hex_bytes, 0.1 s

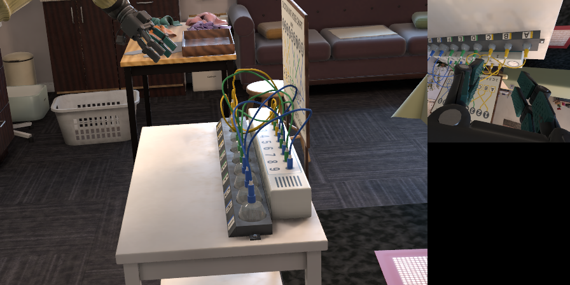R -182 441 2123, 67 66 -34, 44 1 90, 60. Base. Camera 1515, -2 33 94, 100 6 0

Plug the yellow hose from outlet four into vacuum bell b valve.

done
